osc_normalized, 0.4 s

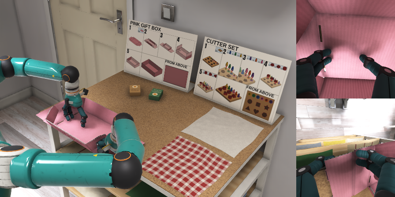R 462 -224 0, 0 36 -93, 0 93 36, 45, tips 0 -32 129, 12 30 130, -12 31 131. L 533 61 18, 0 1 -100, 1 -100 -1, 69, tips 0 43 144, 12 -43 145, -12 -43 145. Base. Camera -197 -973 897, 65 55 -53, 64 -76 0

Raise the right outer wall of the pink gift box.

[0.003, 0.011, 0.131, 0.000, 0.000, 0.000, 0.31, 0.000, 0.006, 0.000, 0.000, 0.000, 0.000, 0.000, -0.009, -0.001, 0.000, 0.000, 0.000, 0.000, 0.000, 0.000, -0.16, 0.000, 0.000, 0.000, 0.000, 0.000, 0.000, 0.000, 0.000, 0.000, 0.000, 0.000, 0.000]
